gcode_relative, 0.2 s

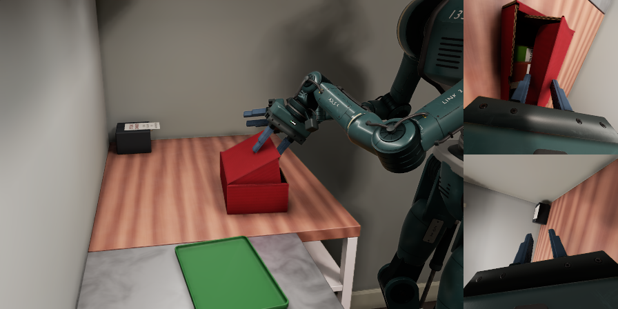R 539 -351 112, 95 -25 -15, -26 -46 -85, 32. L 525 -18 116, 60 3 -80, 80 5 60, 40. Base. Camera 655 1067 508, -4 -94 -34, -100 4 0

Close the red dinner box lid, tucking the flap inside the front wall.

T1 G91 G1 X14.5 Y-39.3 Z-3.1 A11.1 B-1.6 C-5.4 S32.0
T2 G91 G1 X-2.9 Y-0.6 Z-6.6 A-0.1 B-1.3 C0.0 S39.8
